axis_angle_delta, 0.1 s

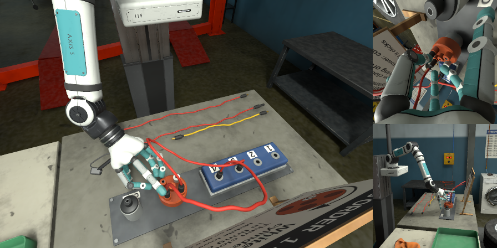R 692 -158 148, 57 43 -70, -59 81 2, 29, tips 0 -22 146, 105 -34 136, 11 18 145, -15 19 146, -105 -34 136. Base. Camera 930 -163 637, -61 26 -75, 36 93 2

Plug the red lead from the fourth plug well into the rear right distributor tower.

position: -3.9 -1.4 1.5; rotation: 0.04 0.08 1.00 0.5; gripper: 3.1; thumb: 0.0 -0.1 0.1; index: 0.5 -0.2 -0.4; middle: 0.2 0.1 0.1; ring: 0.0 0.0 0.0; little: -0.5 -0.1 -0.4
base: 0.0 0.0 0.0
